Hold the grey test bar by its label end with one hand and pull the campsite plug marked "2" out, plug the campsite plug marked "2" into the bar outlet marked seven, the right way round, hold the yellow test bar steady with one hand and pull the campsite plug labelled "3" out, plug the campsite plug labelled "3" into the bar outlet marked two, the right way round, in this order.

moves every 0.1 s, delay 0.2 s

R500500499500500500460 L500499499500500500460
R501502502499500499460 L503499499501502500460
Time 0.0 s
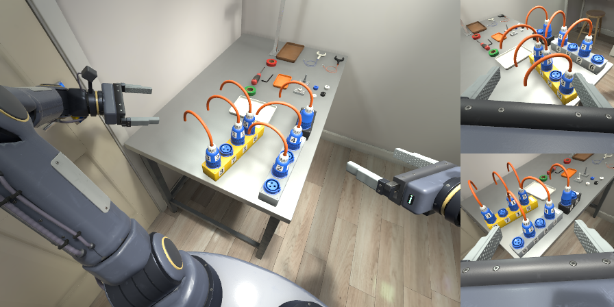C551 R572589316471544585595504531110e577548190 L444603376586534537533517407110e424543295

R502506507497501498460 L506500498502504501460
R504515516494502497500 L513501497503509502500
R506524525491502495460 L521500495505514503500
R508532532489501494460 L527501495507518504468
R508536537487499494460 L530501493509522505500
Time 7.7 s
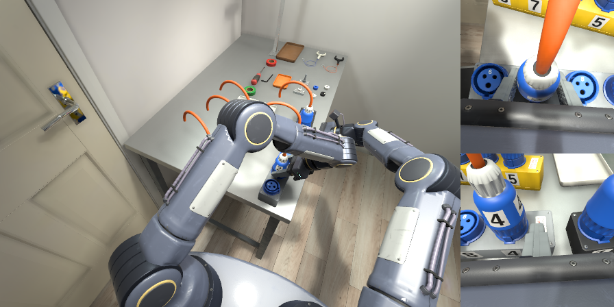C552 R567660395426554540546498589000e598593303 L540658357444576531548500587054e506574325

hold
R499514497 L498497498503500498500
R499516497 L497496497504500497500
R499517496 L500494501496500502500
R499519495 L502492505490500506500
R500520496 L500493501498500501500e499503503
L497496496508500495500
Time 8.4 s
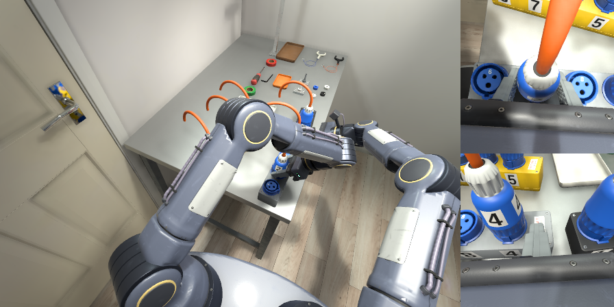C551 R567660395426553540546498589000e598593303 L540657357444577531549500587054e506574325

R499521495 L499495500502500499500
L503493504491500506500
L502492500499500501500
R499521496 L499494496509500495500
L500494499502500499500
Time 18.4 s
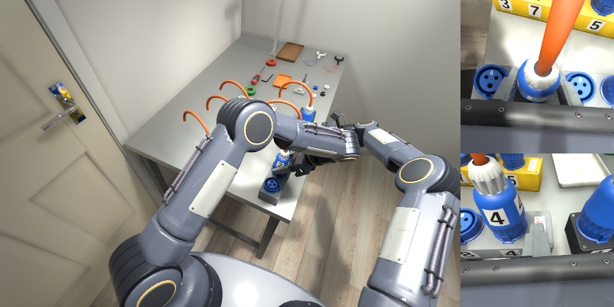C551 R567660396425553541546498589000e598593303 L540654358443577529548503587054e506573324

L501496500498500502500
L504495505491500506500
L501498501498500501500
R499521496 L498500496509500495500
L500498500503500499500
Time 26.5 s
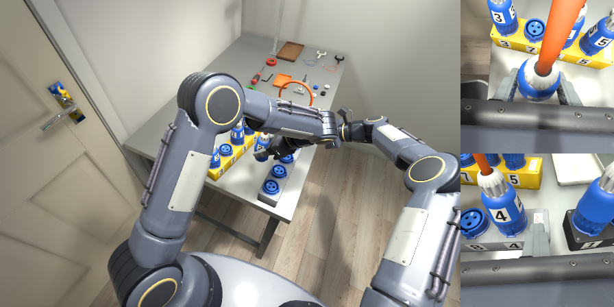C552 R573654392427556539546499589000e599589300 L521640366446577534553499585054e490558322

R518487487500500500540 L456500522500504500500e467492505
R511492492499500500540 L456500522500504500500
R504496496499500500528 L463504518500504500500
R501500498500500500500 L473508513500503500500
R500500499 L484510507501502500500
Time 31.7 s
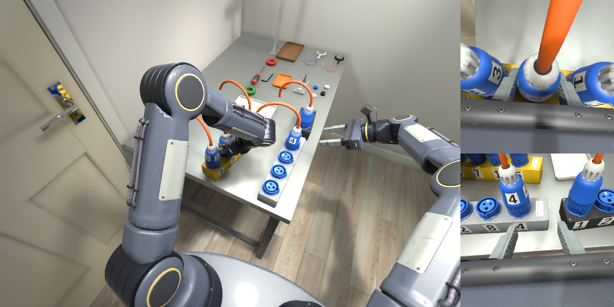C552 R584648385427556539546499589060e604583293 L493657381448575540562500579054e474559329

hold
hold
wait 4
L503495496
L507490493
L511483490
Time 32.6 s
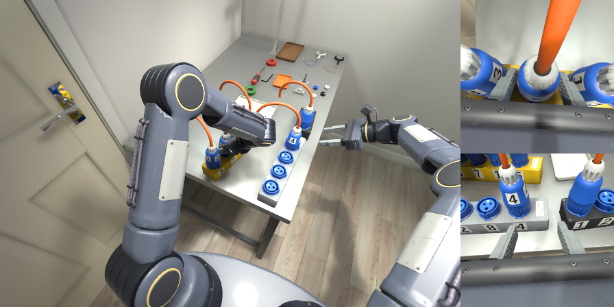C552 R584648385427556539546499589060e604583294 L493657382448575541562500579062e474559329

L514478487500499500460
L518475479501496500460
L518479470502492499460
L509498466503484497460
L498517464504477495461e509506503
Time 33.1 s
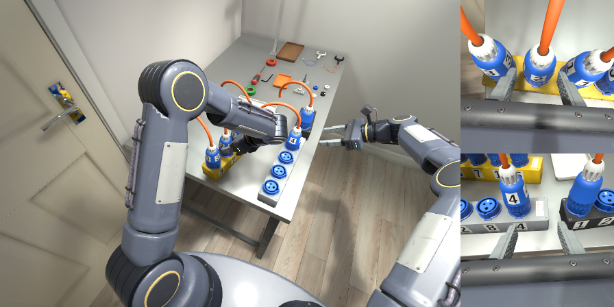C552 R584648385427556539546499589060e604583294 L498649377448575540561500580061e476554325

L490524467505474494500
L487520471505475493500
L485514474504475492500
R498499498500500500503 L484507478504475492500
R494498496498499500500 L483503481504475491500
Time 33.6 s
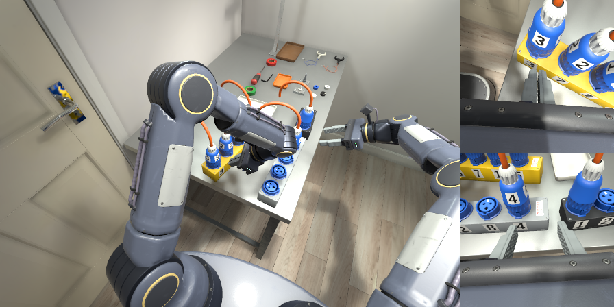C552 R584648385427556539546499589060e604583294 L499654358442578524524488596000e479555324

R489497492496497500500 L483501482504475490500
R479494484493495499500 L485500483503476490500
R469492477489492499500 L486499483502475491500
R460490472487490499500 L487499482502475491500
R457490470485489499500 L490500481501475491500
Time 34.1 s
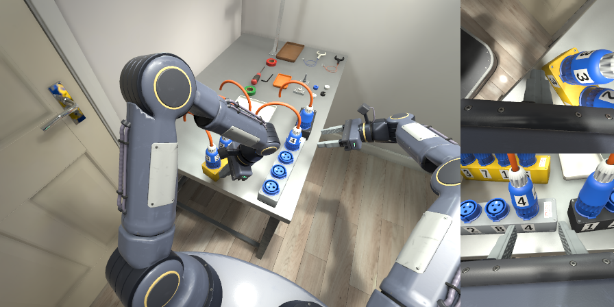C552 R579647381425558532543505590063e602580294 L491656347450586504476481595000e469550321

R454490470486490498500 L492500481500475491500
R452491472487492497500 L493500481500475491500
R450492476490494496500 L493501482500475491500
R449494480493496494500 L494502483500475491500
R448497486497500493500 L493504485499475492500
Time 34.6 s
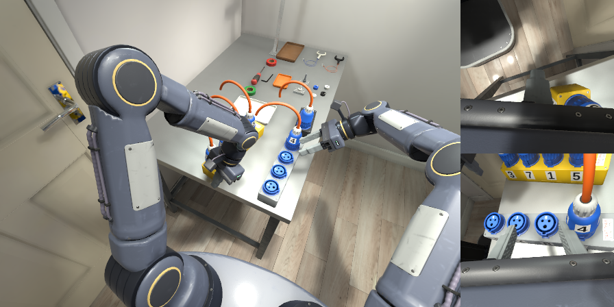C552 R556642366424565504528527592063e592569294 L486656338467593486432487573000e458546316

R447499490499502491500 L493507487499474492500
R449500495502504490500 L494510490499474492500
R449501499505506490500 L493512492499475493500
R449502500506508490500 L492514494498475493500
R447502499507509491500 L491514496497475492500
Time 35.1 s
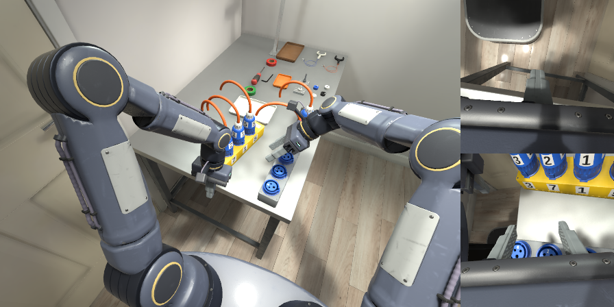C552 R528641360435576500532528591063e576558292 L482660331492596475405501532000e448543312

R449502499509512494500 L489512501496476491500
R452502499511514496500 L487509507494476491500
R459501499511514498500 L485505514490478490500
R468501499510512500500 L484501519488480488500
R479500499507509500500 L484497522486482487500
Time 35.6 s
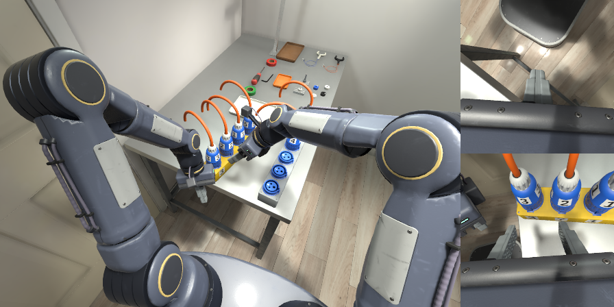C552 R501643360448582523552509585063e557549288 L477667331520593470402516485000e439546314

R488500499504505500500 L486493522484485487500
R495499499502502501500 L488490523482487487500
L491487523480489487500e483532523
L492487523479490488500
L493488524478491489500
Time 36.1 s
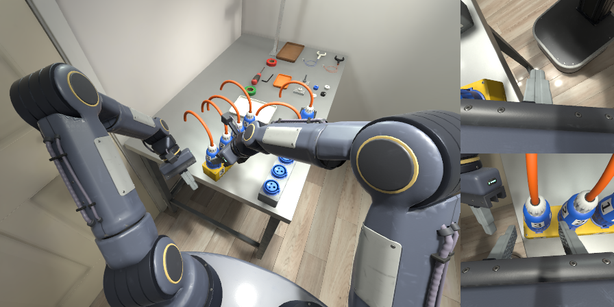C552 R490643360453579539564500577063e548547284 L469665343551574457418527450000e429558323

L495491524477491491500
L496493523476491493500
L497494521477491494500
L498495518480493496500
L499496513485495497500
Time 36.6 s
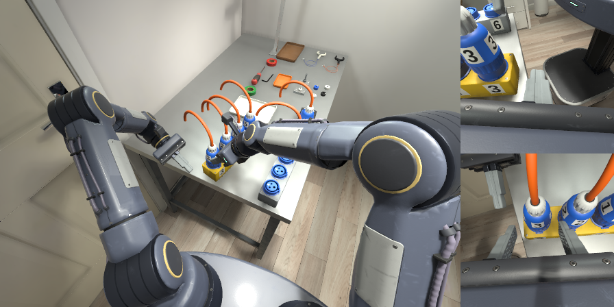C552 R490643360452579539564500577063e549547284 L465659355571545445433518428000e424577335

L500498507491497498500
L500498503
hold
L501499499
hold
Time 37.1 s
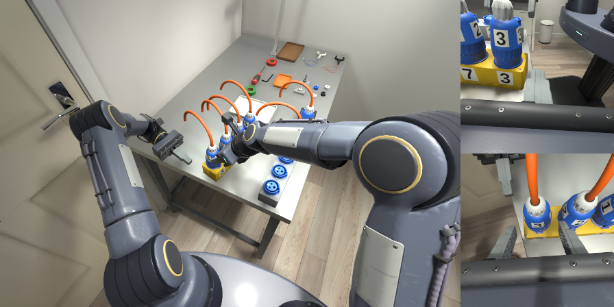C552 R490643360452579539564500577063e549547284 L463658363578524443441500419000e423589340

hold
hold
L501499498
L502499498
hold
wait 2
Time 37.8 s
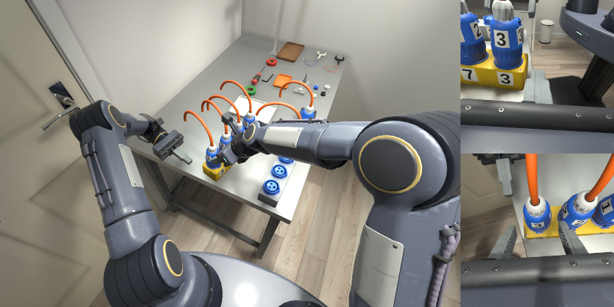C552 R490643360452579539564500577063e549547284 L464658363578524443441500419000e423589340

R499503500 L506500498500499500500
R496508503 L513500497
R492515507 L519501496
R488521510 L523502496
R487523510 L521502496
R488519509 L515502497
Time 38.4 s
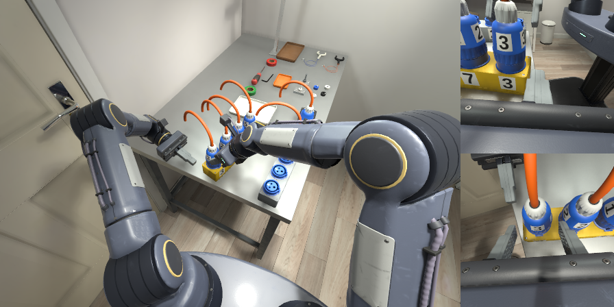C552 R488647362452579539564500577063e547550287 L469658362579524444442500419000e424588341

R491513506 L508504498
R494509504500500500460 L503506498
R498504502501500500460 L500506499
R500501500501500500460 L500507499
L500508499
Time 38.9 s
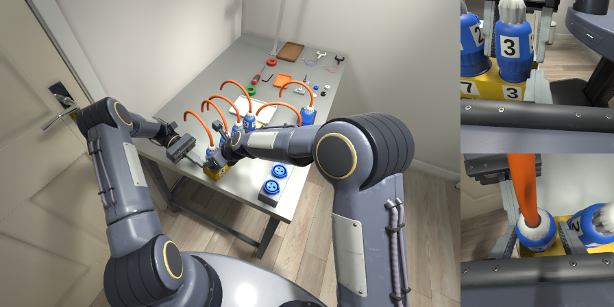C552 R483656367452579539564500577063e542557295 L475660361579524443442500419000e427588342

R500499499500500500460 L499509499
R500499499500500500490
R500499499500500500490
R500499499500500500490
hold
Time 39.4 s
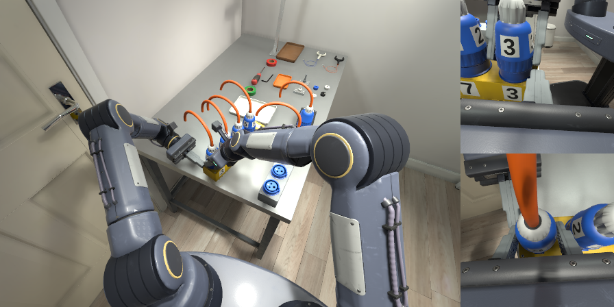C552 R482657367452579539564500577054e542558296 L475660362579521443442501419000e426590343

hold
hold
L500509499
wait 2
R500497497504500498500
R499495496507500498500 L499510499
R502493499500500503500
R504491501494500507500 L500511499
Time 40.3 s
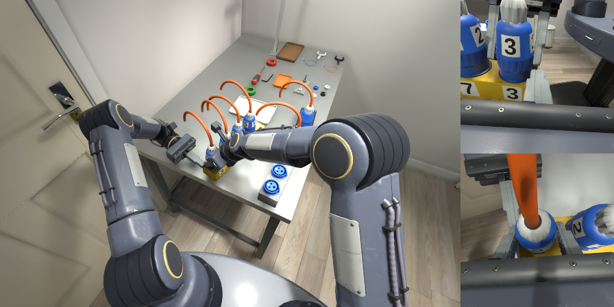C552 R482657367453578541564497577054e541557295 L475660362579521443441501419000e427590343

R501491499500500502500
R499491497507500495500
R500491499502500500500
R503491502494499506500
R501491500500499502500
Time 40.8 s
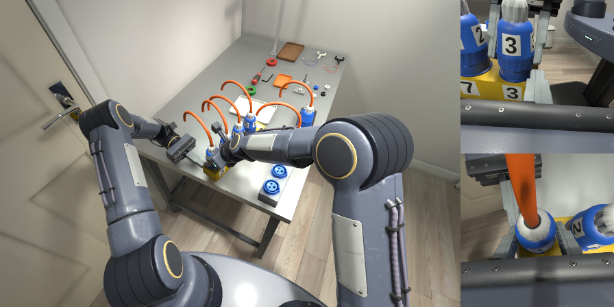C552 R483656367453578542564498576054e542557295 L475660362579520443441501419000e427590342

R499491497508500495500
R500491499503500500500
R502491502494499507500e520504507
R501491500500499502500e508498500
R498491497508500495500e489490489
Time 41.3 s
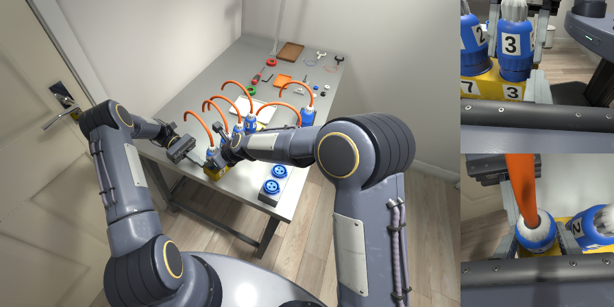C552 R483656367451578540564501577054e543557295 L475660362579520443441501419000e427590343

R499491499502500500500e501496496
R501491502495499506500e517504506
R500490500500499502500
R498491497508500496500
R499490499502500500500
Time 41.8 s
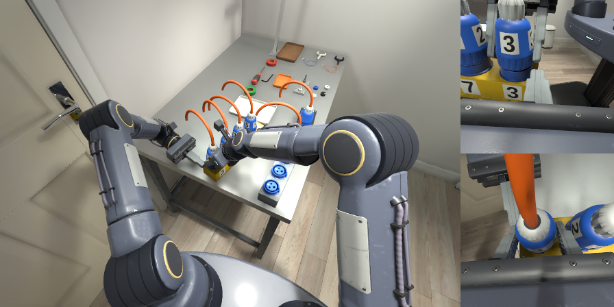C552 R483656367451578538564503577054e545558296 L475660362580520443441501419000e426590343

R501491502495499506500
R500490500500499502500
R498491497508500496500
R499491499503500501500
R502491502495499507500
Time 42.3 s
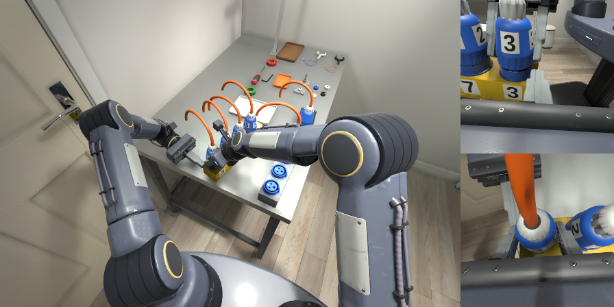C552 R483656366452578540564499577054e544557295 L475660362579520443441501419000e426590342

R500491501500500502500
R498491498508500496500
R499491499503500500500
R502491502495500507500
R500491500500500503500
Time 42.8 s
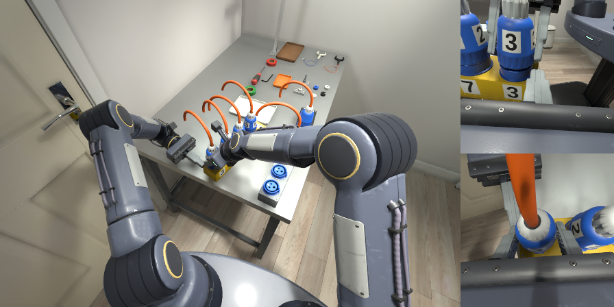C552 R483655367454578542564497577054e543556294 L475660362580520443441501419000e426590343

R498491497508500496500
R499491499502500500500
R501491502494499507500
R500491500500499503500
R498492497509500496500
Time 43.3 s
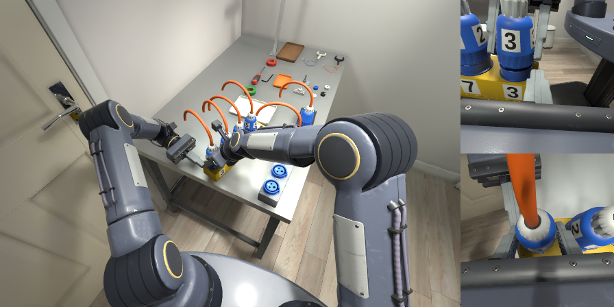C552 R483655367452578539564501577054e543556294 L475660362580520443441501419000e427590343

R499492499503500500500
R502492502494500507500
R501492500500500503500
R498493497508500496500
R499493499502500500500
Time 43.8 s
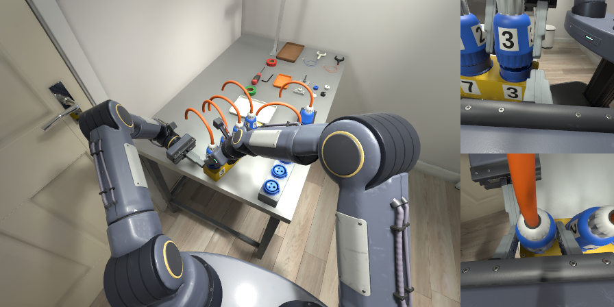C552 R483654367451578538564503577054e544557295 L475660362580520443442501419000e426590343

R502493502494499507500
R501492500500499503500
R498493496508500496500
R499493498503500500500
R502493502494500507500
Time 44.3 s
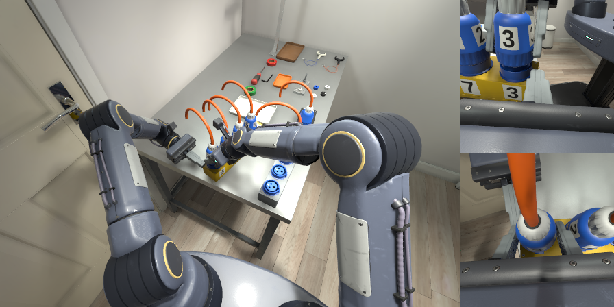C552 R482654367452578540564500577054e544556295 L475660362580520443441501419000e426590342

R501492500499500502500
R498493496509500495500
R499492497506500498500
R501493500499499503500
R501493500498499504500
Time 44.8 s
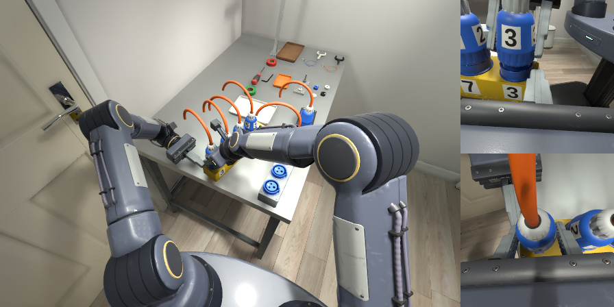C552 R482653366454578543564496576054e542555293 L475660362579520443441501419000e426590343

hold
hold
hold
R502491501497500504500
R502490502495500506500e517502505
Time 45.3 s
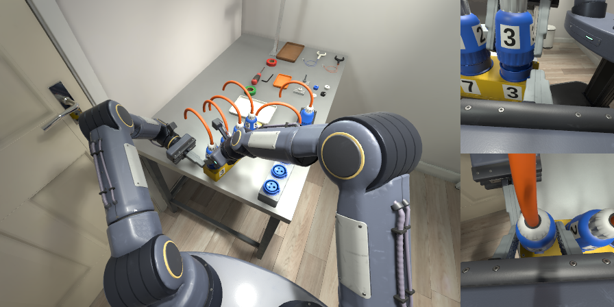C552 R483653367452578541564499577054e543556294 L475660362580520443442501419000e426590343

R500490499502500500500e505496497
R498490496509499496500e492491489
R500490498503500501500e503496496
R503490501495500507500
R501490500500499503500
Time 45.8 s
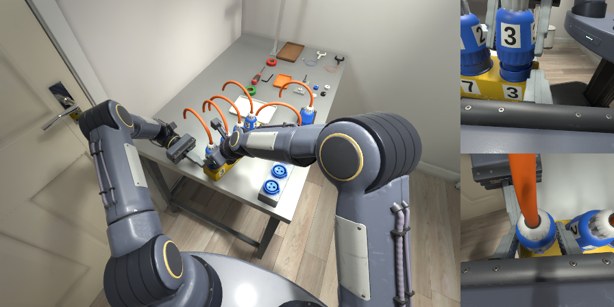C552 R482653367454578542564497577054e542555293 L475660362580520443441501419000e426590342

R499491496508500495500
R499492498503500499500
R502496501494500506500
R501496500498499503500
R498500496506500496500
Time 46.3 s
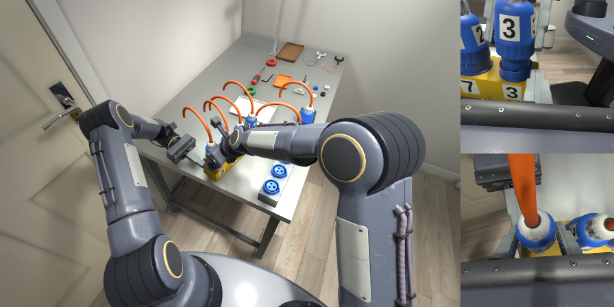C551 R483651367454578542564497577054e542554292 L475660362580520443442501419000e427590343

R499502498502500498500
R502501501495500504500
R501501499498500502500
R499500497504500496500
R499500497503500496500
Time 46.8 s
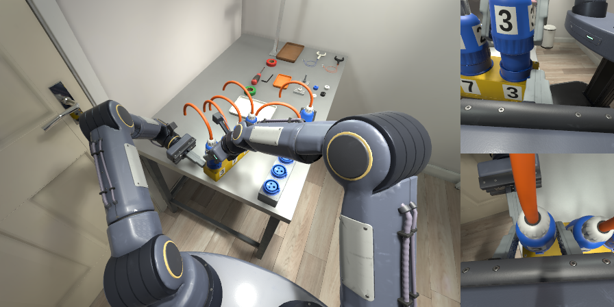C551 R482649368450578539564503577054e544554293 L475660362580520443442501419000e426590343

R500500499498500500500
R501501500496500502500
hold
hold
hold
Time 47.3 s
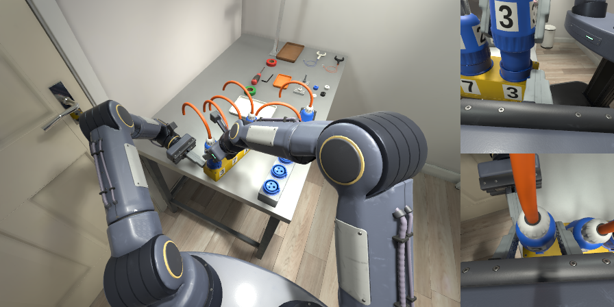C551 R482648368453579539564500577054e541553291 L475660362580520443442501419000e426590343

R501495498502497502500
R503487496503495504500
R510481492502496504500 L499507498
R519478488500497502500 L498502497
R532484482499496500500 L492497497
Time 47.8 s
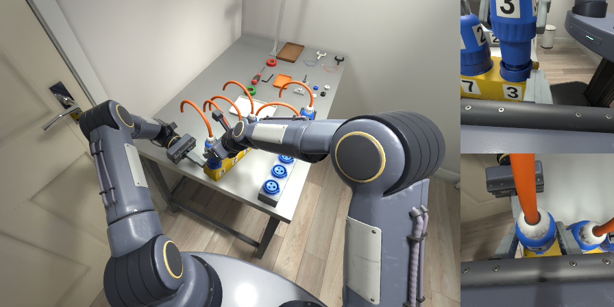C552 R483644367449576540561500579054e546553291 L475660362580520443442501419000e426590343

R544493477500495500500 L484491500
R551497477500495500500 L472489503
R554498480500495500500e548498486 L462493505501500501540
R553500487499495500500 L462496505500500500540
R555502493499495500500 L469497504500500500540
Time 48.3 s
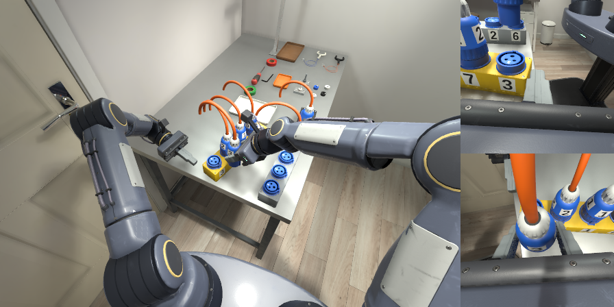C552 R503638357445575536555500584054e565546282 L466657363579524444442500419000e424587340

R555503498500495500500 L479498502500500500540
R555504500500496500500 L487499501500500500540
R547506501500497500500 L495499500500501500540
R539509500500497500500 L499499499500501500534
R523512500 L501499498500500500500
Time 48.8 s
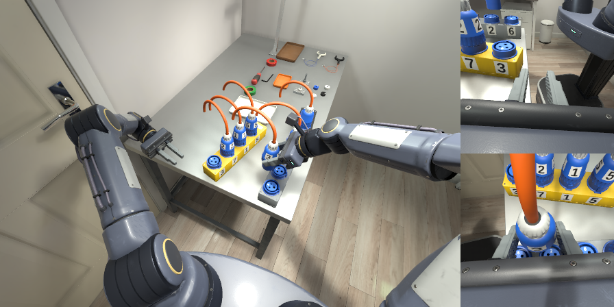C552 R532639355442576531548500588054e584548276 L453656365579524444442500419033e419591339

R509513499
R502508499
hold
hold
hold
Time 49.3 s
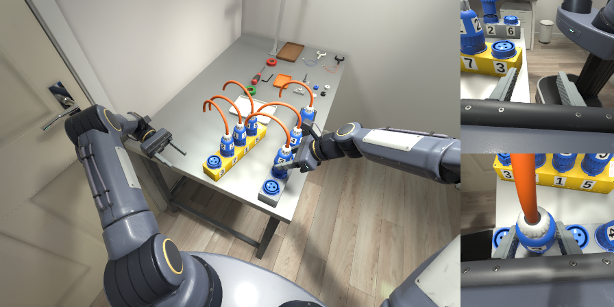C552 R540644355442576530546500589054e590552277 L453656364579524443442500419060e419591339

R500500499
R500502499500501501500
R500504499
R501505499
R501506499
R501508499
R500509498
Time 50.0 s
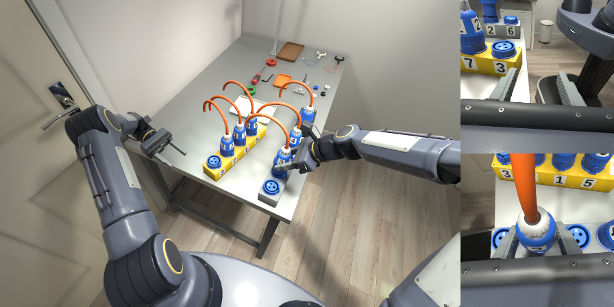C552 R540646355441575530546501589054e591553278 L453656365579524443442500419060e419591339

R500511498
R500511498 L500499499
R500510498
R500513498
R500516499500500500500
